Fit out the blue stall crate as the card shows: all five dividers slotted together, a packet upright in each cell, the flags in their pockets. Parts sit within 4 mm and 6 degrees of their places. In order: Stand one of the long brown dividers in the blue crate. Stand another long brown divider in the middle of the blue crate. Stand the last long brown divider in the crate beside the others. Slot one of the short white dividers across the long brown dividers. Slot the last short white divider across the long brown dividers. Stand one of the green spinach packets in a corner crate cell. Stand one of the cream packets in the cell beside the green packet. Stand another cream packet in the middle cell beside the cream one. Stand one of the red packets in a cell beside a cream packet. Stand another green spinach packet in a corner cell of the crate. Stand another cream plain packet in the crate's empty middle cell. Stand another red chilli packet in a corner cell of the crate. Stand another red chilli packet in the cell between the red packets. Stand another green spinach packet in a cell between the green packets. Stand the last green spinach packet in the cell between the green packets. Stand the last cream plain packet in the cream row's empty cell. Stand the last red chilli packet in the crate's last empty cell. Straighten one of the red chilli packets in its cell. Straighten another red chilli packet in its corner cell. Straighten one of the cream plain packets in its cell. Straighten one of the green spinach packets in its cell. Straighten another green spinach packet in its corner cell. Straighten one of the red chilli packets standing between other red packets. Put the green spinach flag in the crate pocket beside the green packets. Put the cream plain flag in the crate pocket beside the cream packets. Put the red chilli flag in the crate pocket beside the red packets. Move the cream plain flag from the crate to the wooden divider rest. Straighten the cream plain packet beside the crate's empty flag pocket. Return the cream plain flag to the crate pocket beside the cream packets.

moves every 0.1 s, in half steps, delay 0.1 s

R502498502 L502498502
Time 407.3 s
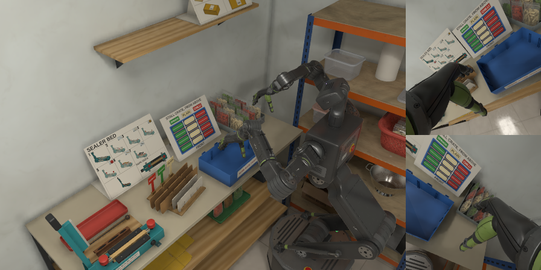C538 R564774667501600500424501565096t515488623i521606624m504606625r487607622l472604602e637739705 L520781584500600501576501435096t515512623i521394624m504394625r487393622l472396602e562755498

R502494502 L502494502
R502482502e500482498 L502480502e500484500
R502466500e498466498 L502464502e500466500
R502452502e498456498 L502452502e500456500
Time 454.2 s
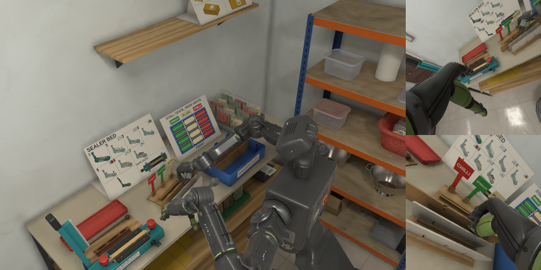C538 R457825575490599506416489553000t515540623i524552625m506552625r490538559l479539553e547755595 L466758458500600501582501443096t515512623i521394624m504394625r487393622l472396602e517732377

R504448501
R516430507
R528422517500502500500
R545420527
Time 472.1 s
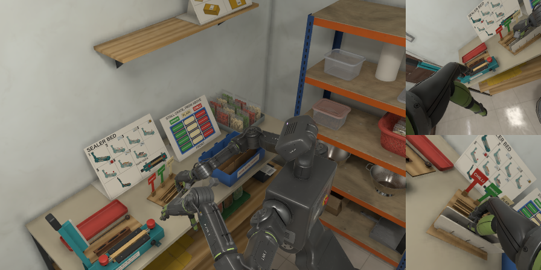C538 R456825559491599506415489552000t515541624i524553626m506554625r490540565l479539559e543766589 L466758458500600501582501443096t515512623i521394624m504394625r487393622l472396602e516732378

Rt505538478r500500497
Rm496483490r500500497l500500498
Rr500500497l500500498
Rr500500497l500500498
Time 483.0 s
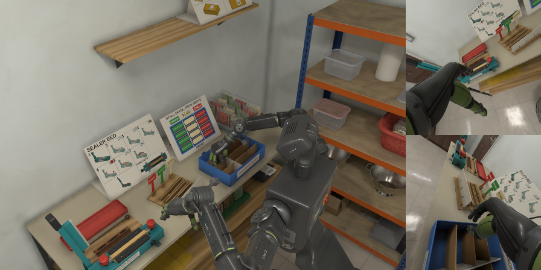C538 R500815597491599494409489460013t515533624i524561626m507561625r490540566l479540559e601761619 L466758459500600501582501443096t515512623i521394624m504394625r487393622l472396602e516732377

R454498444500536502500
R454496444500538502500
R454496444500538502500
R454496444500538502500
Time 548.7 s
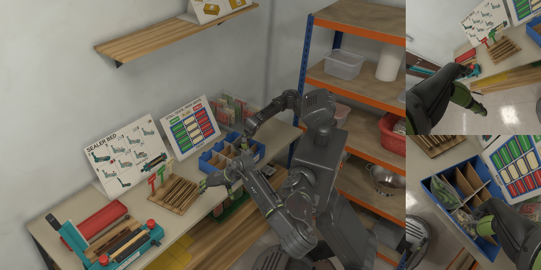C538 R536819618531595493414531541002t514537625i521554624m504554624r490540566l479539559e600760663 L499758492500600501589501453096t515512623i521394624m504394625r487393622l472396602e558732418

hold
hold
hold
hold
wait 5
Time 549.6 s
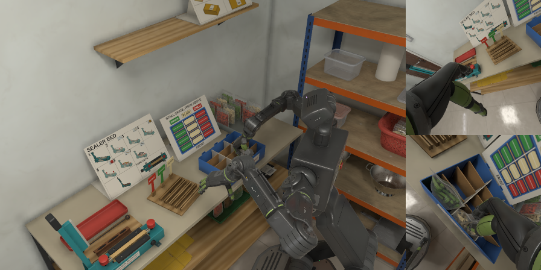C538 R536820618531595493414531541002t515537625i521554624m504554624r490540566l479539559e599760663 L499758492500600501589501454096t515512623i521394624m504394625r487393622l472396602e558732417

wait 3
Rt500497499i502503501m502503501
R502498502t500484499i503519501m503520501
Rt500481498i503522500m504523500
R502494502t500488499m502514500
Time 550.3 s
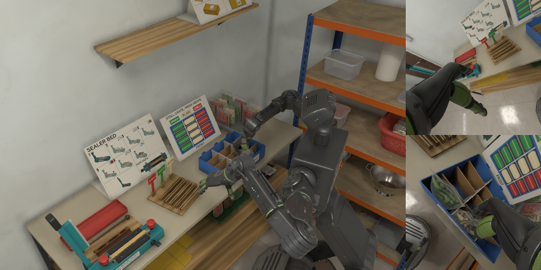C538 R536820618531595493414531541021t515529624i524565626m506565625r490540566l479539559e599760663 L499758492500600501589501454096t515512623i521394624m504394625r487393622l472396602e558732417

R502470500t500497500i500503500m500502500
R502442502500502500500i499497501m499497501
R503420514500506502500
R508418529503510504500i500497500
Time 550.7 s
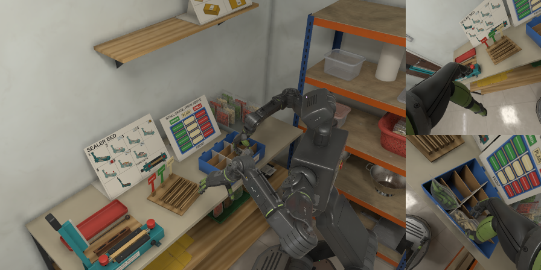C538 R537811618531595493415531542036t515522624i524573626m507572625r490540566l479539559e600757663 L499758492500600501589501454096t515512623i521394624m504394625r487393622l472396602e558732418

R515444554503520505500
R520478577504530507500
R522496587504532509500t500501500e564494515
R521498590506532509500
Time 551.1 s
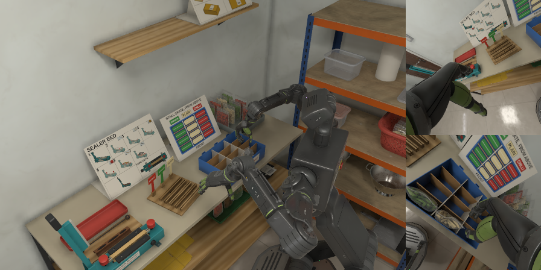C538 R539802631525596491422526557034t515522624i524571626m507571626r490540566l479539559e608753666 L499758492500600501589501454096t515512623i521394624m504394625r487393622l472396602e558732418

R520498588506534509500
R520498586506534511500
R522498585506532511500
R522498585506532509500
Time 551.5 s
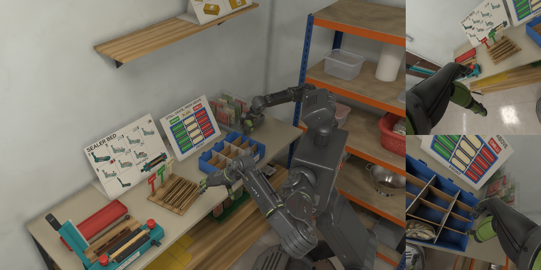C538 R543802650515598490437517576033t515523624i524571626m507571626r490540566l479539559e621753668 L499758492500600501589501454096t515512623i521394624m504394625r487393622l472396602e558732418

R520498586506534509500
R520498586506534509500
R522498585506532509500
R522498585508532509500e526500499
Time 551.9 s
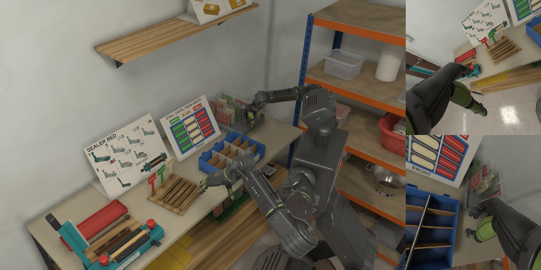C538 R548801669506599491458511590033t515523624i524571626m507571626r490540566l479539559e630754668 L499758492500600501589501454096t515512623i521394624m504394625r487393622l472396602e558732418

R520498586508534511500e522498497
R520498584506534511500e516498499
R520500584506534509500
R520498584506532509500
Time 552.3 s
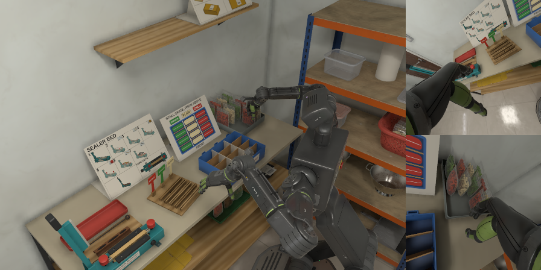C538 R552801688497600495481504598033t515523624i524571626m507571626r490540566l479539559e635754668 L499758492500600501589501454096t515512623i521394624m504394625r487393622l472396602e558732417

R520498584506532509500
R520498584506534511500
R520498584508534511500
R520496584508532509500
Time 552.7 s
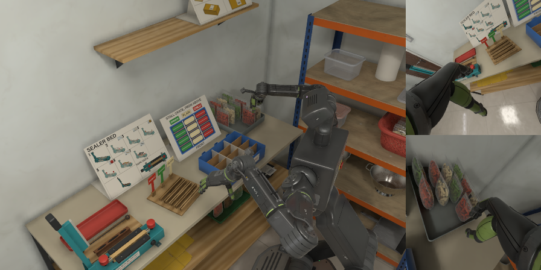C538 R556802707489599501507499600033t515523624i524571626m507571626r490540566l479539559e636755668 L499758492500600501589501454096t515512623i521394624m504394625r487393622l472396602e559732417

R519496582506532509500
R519498580506532509500e480498502
R518500576506530509500e476494503
R516498568506528509500
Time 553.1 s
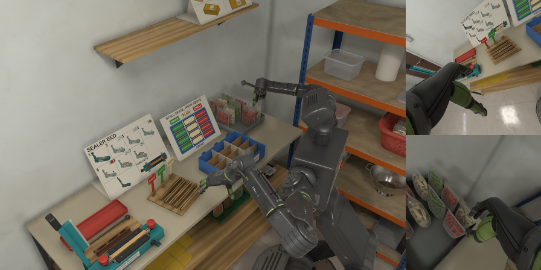C538 R560801726483598509531497595033t515523624i524571626m507571626r490540566l479539559e632756668 L499758492500600501589501454096t515512623i521394624m504394625r487393622l472396602e559732417

R513500554506524507500
R509502541505518505500
R505500522
hold
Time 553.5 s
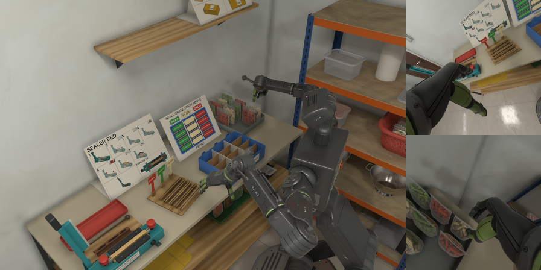C538 R562802738481597514546496589033t515523624i524571626m507571626r490540566l479539559e627756668 L499758492500600501589501454096t515512623i521394624m504394625r487393622l472396602e558732418

hold
hold
R502498500
hold
hold
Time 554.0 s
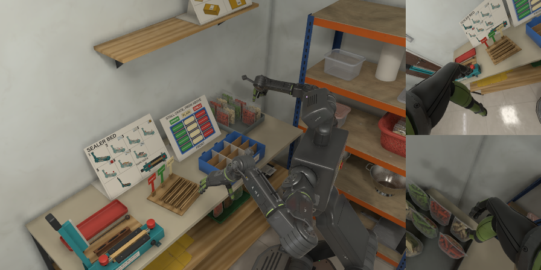C538 R562802738481597515546496589033t515523624i524571626m507571626r490540566l479539559e626756668 L499758492500600501589501454096t515512623i521394624m504394625r487393622l472396602e558732417

hold
R500520500
R498542502500498500500
R498554502
R498556500
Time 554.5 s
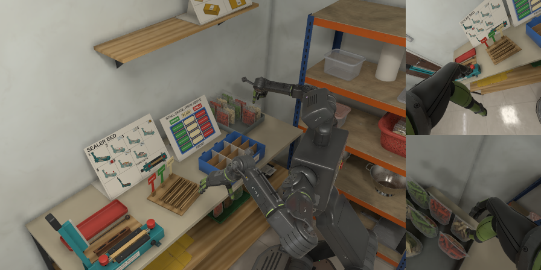C538 R562807738481597515545496589033t515523624i524571626m507571626r490540566l479539559e626758668 L499758492500600501589501454096t515512623i521394624m504394625r487393622l472396602e558732417

R500550498
R500538498
R502520498
hold
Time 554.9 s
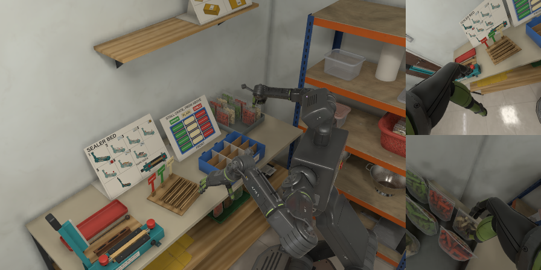C538 R562818738481597514545496589033t515523624i524571626m507571626r490540566l479539559e624761668 L499758492500600501589501454096t515512623i521394624m504394625r487393622l472396602e558732417

hold
hold
hold
Rt500506500i497493500m497493500
